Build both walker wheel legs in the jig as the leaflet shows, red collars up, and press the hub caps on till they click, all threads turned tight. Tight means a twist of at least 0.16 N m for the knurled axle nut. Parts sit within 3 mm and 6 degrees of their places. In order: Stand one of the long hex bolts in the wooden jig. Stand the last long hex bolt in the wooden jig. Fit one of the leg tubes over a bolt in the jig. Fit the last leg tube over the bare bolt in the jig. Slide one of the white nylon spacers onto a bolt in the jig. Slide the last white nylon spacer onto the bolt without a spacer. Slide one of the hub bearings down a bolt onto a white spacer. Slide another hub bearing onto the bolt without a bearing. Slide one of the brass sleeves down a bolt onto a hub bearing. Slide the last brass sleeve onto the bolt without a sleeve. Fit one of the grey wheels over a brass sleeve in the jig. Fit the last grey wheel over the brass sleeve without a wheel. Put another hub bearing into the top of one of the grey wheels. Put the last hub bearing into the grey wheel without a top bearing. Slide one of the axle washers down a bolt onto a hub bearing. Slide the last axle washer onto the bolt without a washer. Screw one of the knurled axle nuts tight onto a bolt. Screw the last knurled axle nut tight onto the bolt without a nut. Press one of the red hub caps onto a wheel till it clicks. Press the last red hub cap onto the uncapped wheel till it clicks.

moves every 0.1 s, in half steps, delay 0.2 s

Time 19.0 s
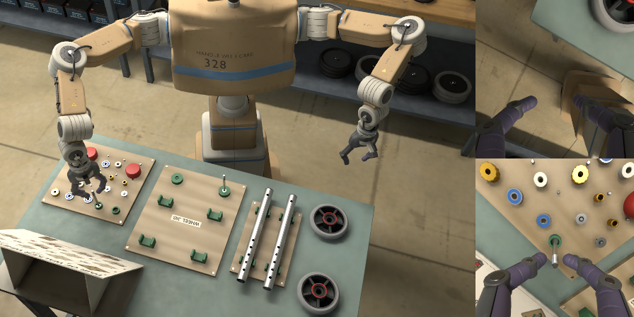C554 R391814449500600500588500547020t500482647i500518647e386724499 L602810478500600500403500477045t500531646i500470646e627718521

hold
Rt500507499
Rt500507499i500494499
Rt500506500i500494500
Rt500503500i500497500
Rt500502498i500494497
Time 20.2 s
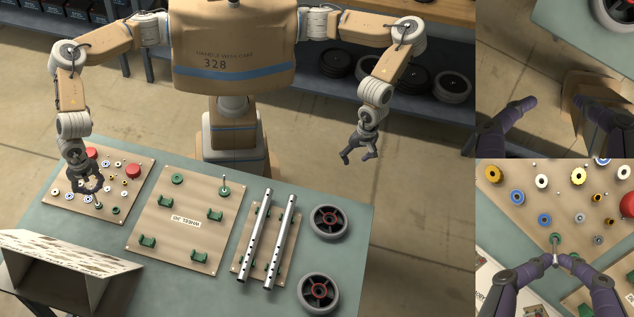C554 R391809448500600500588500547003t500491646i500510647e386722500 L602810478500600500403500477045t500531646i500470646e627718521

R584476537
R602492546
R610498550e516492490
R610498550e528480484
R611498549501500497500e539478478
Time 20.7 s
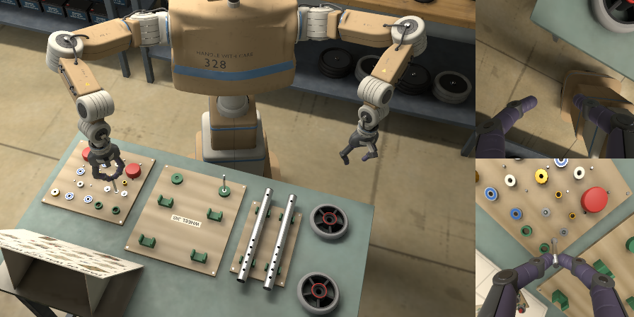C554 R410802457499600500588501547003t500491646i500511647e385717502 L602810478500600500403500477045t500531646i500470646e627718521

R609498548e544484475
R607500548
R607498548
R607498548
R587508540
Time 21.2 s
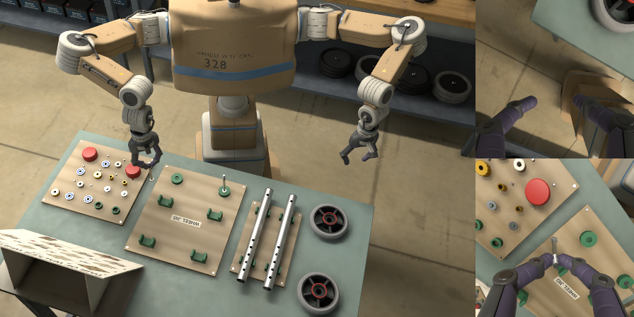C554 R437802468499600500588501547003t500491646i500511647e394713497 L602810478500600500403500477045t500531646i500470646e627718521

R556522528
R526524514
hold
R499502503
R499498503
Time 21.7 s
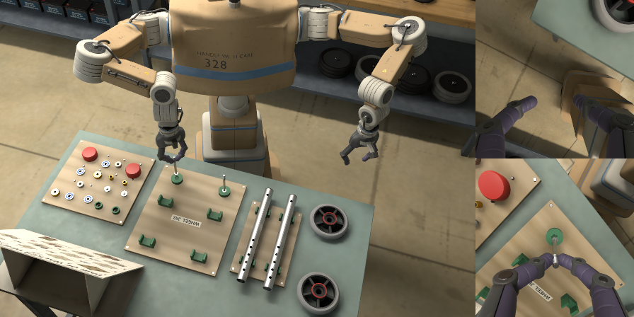C554 R454806475500600500588500547003t500491646i500511647e406714491 L603810478500600500403500477045t500531646i500470646e627718521

hold
R499502503
R498514501
R498520501
R499518503
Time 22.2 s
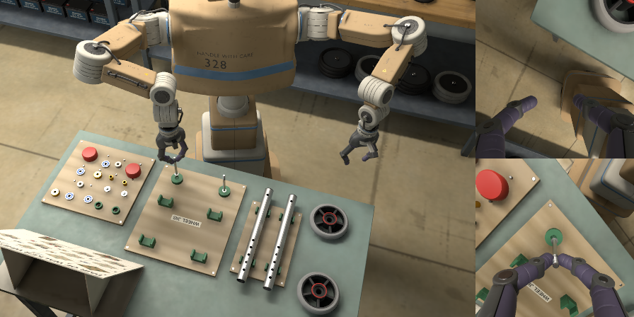C554 R454807475500600500588500547003t500491646i500511647e406715490 L603810478500600500403500477045t500531646i500470646e627718521

R499514503
R499512503e505504496
R497508503
hold
hold
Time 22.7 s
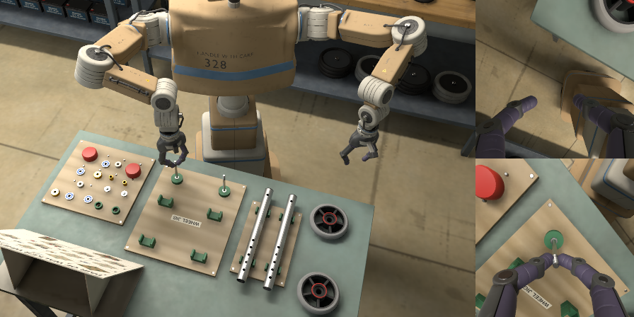C554 R454811475500600500588500547003t500491646i500511647e407718489 L602810478500600500403500477045t500531646i500470646e627718521

hold
hold
R498498501
hold
R496498501
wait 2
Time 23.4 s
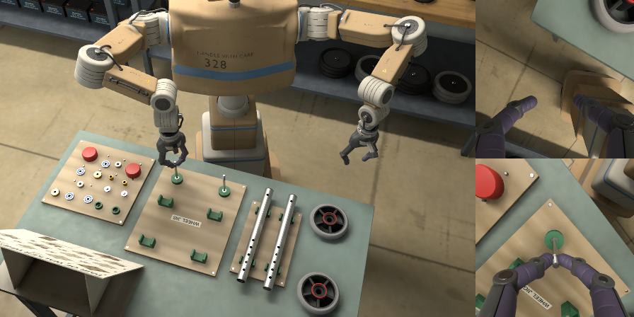C554 R453812475500600500588500547003t500491646i500511647e407718489 L602810478500600500403500477045t500531646i500470646e627718521

R499498503
Rt500504499i500494498
Rt500501499i500498499
Rt500499500i500501500
Rt500497500i500503500
Rt500495500i500505500
Rt500491500i500508500
Rt500494500i500505500
hold
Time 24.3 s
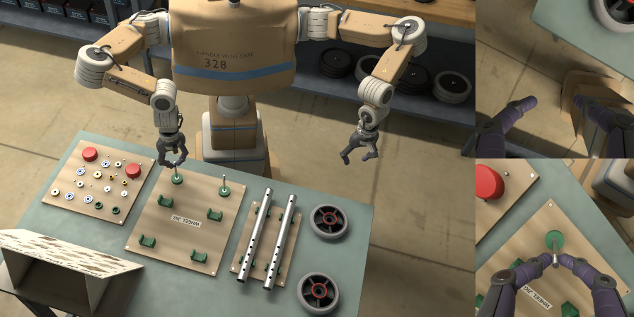C554 R453812475500600500588500547009t500488646i500513647e407718489 L602810478500600500403500477045t500531646i500470646e627718521

R499492503
R499468503i500499500
R499442503500498500500
R506434504500490500500
R513440506500478500500
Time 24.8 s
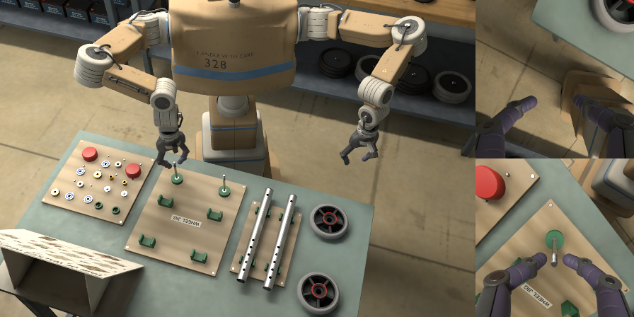C554 R453809475500600500588500547020t500482646i500518647e407717490 L602810478500600500403500477045t500531646i500470646e627718521

R519452506500468500500
R519462506500464500500
R519468506500462500500
R521470506500462500500e523474505
R521470506500462500500
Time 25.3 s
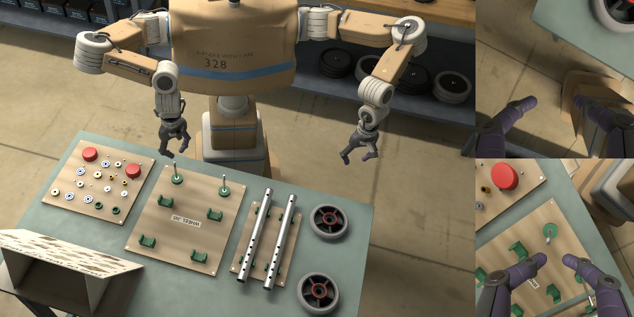C554 R457796476500600500577500563019t500482646i500517647e408708493 L603810478500600500403500477045t500531646i500470646e627718521

R522468508500462500500
R522468508500462500500
R519470506500462500500
R519470506500462500500
R519470506500462500500
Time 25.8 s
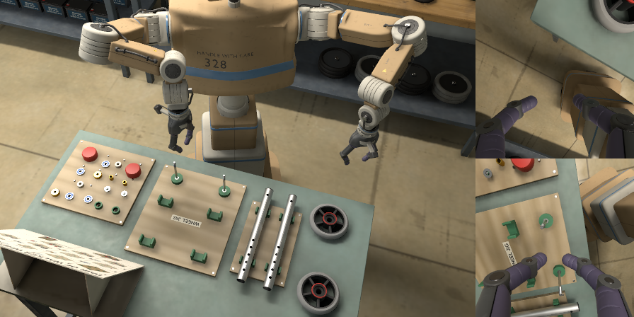C554 R463788477500600500552500586019t500482646i500517647e413702494 L603810478500600500403500477045t500531646i500470646e627718521

R521468506500462500500
R522468508500462500500
R522468508500462500500
R519470506500464500500
R520470508500462500500
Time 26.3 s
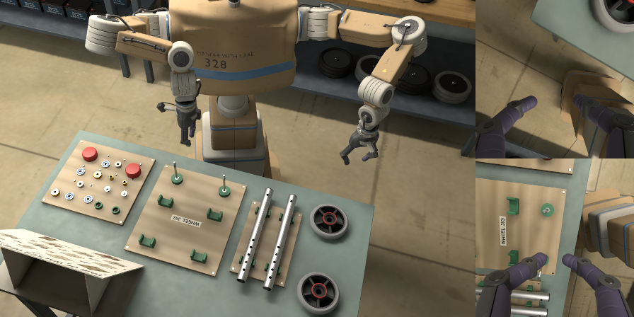C554 R468781478500600500519500598019t500482646i500517647e419697496 L603810478500600500403500477045t500531646i500470646e627718521

R519470506500462500500
R519470506500462500500e522478516
R519472506499466498500
R510482505500480500500
hold
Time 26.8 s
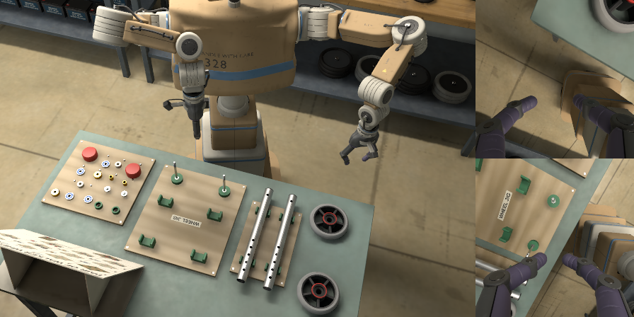C554 R474773479500600500485500599019t500482646i500517647e424692500 L603810478500600500403500477045t500531646i500470646e627718521

hold
R497498503
hold
hold
Rt500497501i500503501
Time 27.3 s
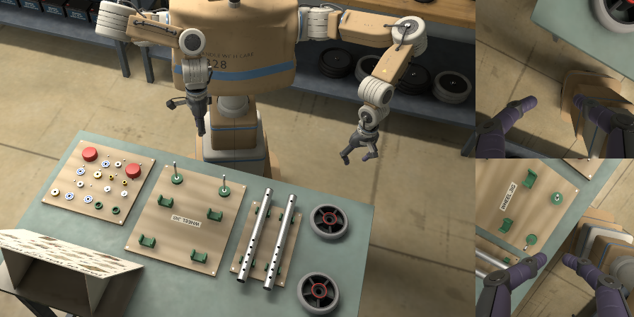C554 R476771479500600500477500597019t500482646i500517647e426690501 L602810478500600500403500477045t500531646i500470646e627718521

Rt500484504i500517504
Rt500465505i500537504
Rt500456501i500548500
Rt500461497i500543496
Rt500476495
Rt500486496
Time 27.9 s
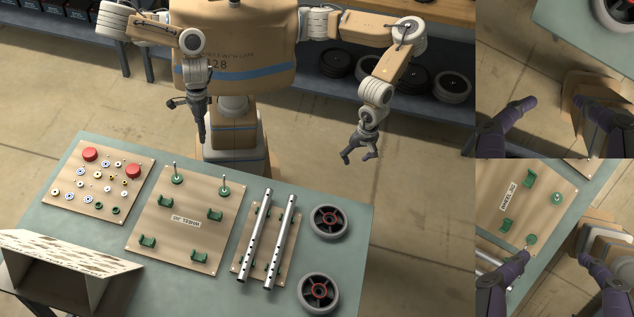C554 R476771479500600500477500597080t500451652i500548652e425690501 L603810478500600500403500477045t500531646i500470646e627718521

hold
hold
Rt500500499
Rt500501500 B502498493
B506495480
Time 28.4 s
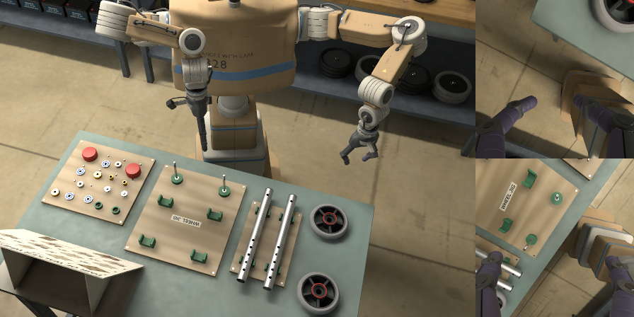C554 R476771479500600500477500597126t500424646i500574647e425690501 L603810478500600500403500477045t500531646i500470646e627718521

B510491465
B514486451
B517483439
B519481431
B520479425
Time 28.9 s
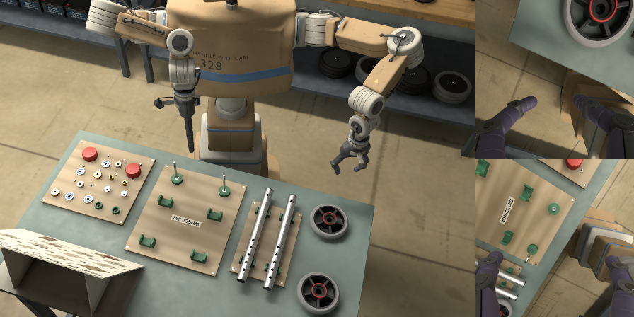C554 R465771478499600500486500599126t500425646i500574647e416690504 L591811465499600500401499486045t500531646i500470646e619718506

B521478421
B520478423
B520479427
B518482434
B515485446
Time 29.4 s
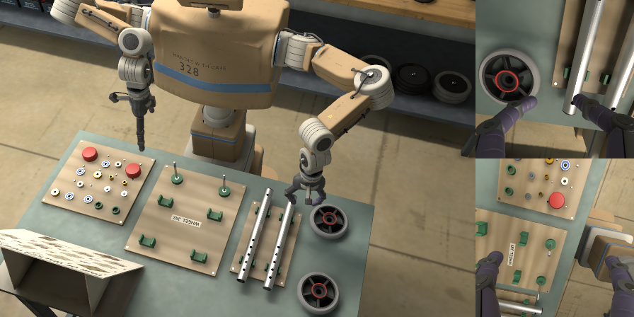C554 R433771480500600500512500599126t500425646i500574647e393690518 L551810435500600500401500512045t500531646i500470646e590718467

L503498503500498500500 B511489459
B508492472
hold
hold
hold
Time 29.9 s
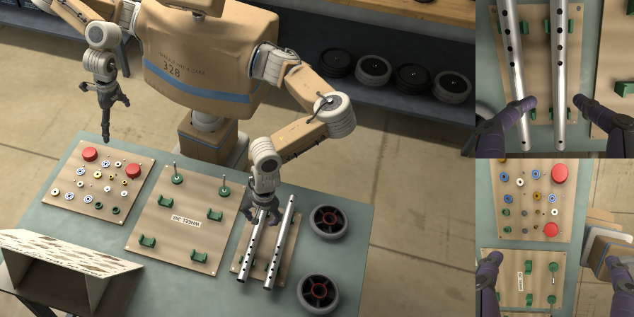C554 R412771487500600500529500596126t500425646i500574647e380690531 L521810422500600500404500529045t500531646i500470646e564718446

hold
hold
R497500503499500498500
R499498503
hold
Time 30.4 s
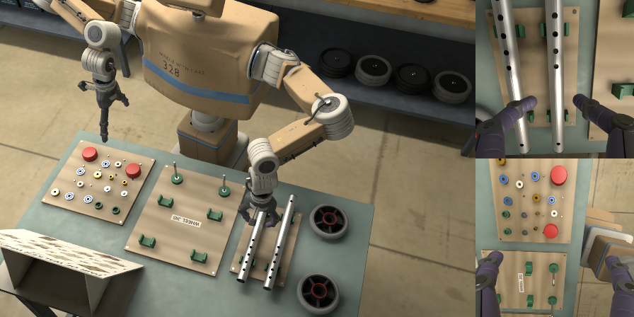C554 R412771487499600500530500595126t500425646i500574647e379690531 L520811421500600500404500529045t500531646i500470646e563718445

hold
hold
hold
Rt500512500i500488500 L497524503e495522491
L495552504e490542484
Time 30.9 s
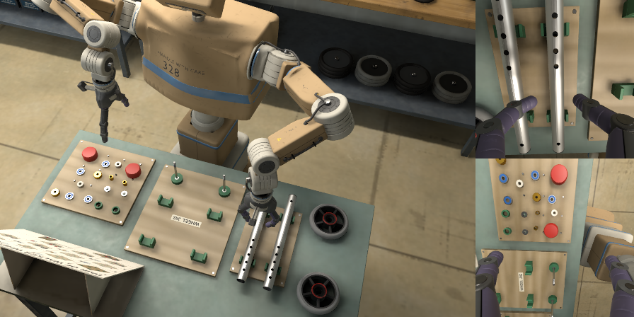C554 R412771487500600500530500595126t500425646i500574647e379690531 L520811421500600500404500529045t500531646i500470646e563718446

Rt500511499 L495562504e486544484
Rt500507499i500491499 L496554501498502501500e487540487
Rt500506500i500490499 L499546503e490538491
Rt500506500i500490499 L499538504e496536493
Rt500506500i500489500 L499520503
